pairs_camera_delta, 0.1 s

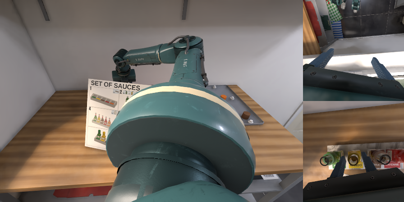R -146 -70 778, -9 56 83, 97 -13 19, 46. L -463 213 -48, 0 80 59, -25 58 -78, 110. Base. Head -76 36. Camera 1397, 0 -81 -59

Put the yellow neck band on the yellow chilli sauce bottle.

R: position x=+0 y=-1 z=-1 grip=+2 | L: position x=+0 y=+0 z=+0 | base forward=+0 left=+0 turn_left=+0.0
